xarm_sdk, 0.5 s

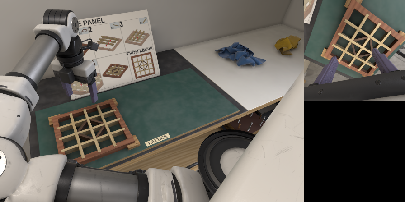R 724 1 151, 0 0 -100, -90 -43 0, 80. Camera 233 204 567, 51 -55 -67, -72 -69 2
arm.set_servo_cartesian([723.6, 0.9, 151.5, 179.8, -0.1, -64.6])
arm.set_gripper_position(616)

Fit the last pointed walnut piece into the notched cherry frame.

finish()
